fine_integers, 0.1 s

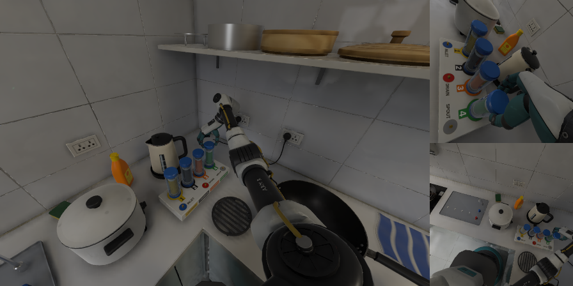R 539 -509 999, 1 -1 -100, 55 83 -1, 52, tips 16 13 124, 24 80 126, 6 80 126, -10 40 66, -22 39 59. Base. Head -45 34. Camera 72 -68 1465, 56 -59 -58, -71 -71 2
53879,-50887,99943,9021,29956,-146,5243,1650,1263,12449,2432,7984,12566,650,8029,12561,-982,4029,6571,-2173,3888,5946,0,0,0,-7867,5913

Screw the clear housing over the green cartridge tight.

53890,-50872,99911,7967,30319,-229,3614,1552,2959,12199,2325,7234,12465,650,7274,12361,-982,4029,6321,-2073,3988,5746,0,-5,-2,-7855,5916
